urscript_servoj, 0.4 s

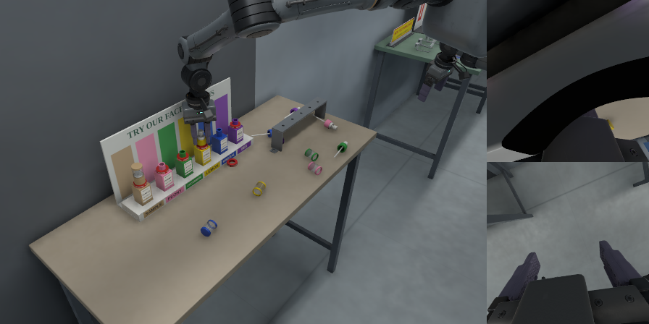R joints -29 10 -7 129 -5 -89 1, 299 -238 933, 19 -6 -98, 25 -96 11, 94. L joints 54 81 -87 74 -57 3 73, 337 648 934, 0 0 -100, -18 -98 0, 29. Torso joints 578. Base. Camera -647 919 1611, 73 -31 -60, -39 -92 0
servoj([-0.5011, 0.1815, -0.1213, 2.2498, -0.0833, -1.5515, 0.0186]) # right
rq_move(0) # right
servoj([0.9345, 1.4210, -1.5151, 1.2978, -0.9925, 0.0579, 1.2796]) # left
rq_move(178) # left
set_torso([0.578])
set_base([0.000, 0.000, 0.0000])

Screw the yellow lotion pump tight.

servoj([-0.5011, 0.1823, -0.1219, 2.2474, -0.0832, -1.5490, 0.0195]) # right
servoj([1.0143, 1.4213, -1.6157, 1.3008, -0.9716, 0.0721, 0.4734]) # left
rq_move(210) # left
set_torso([0.579])
set_base([0.000, 0.000, -0.0001])
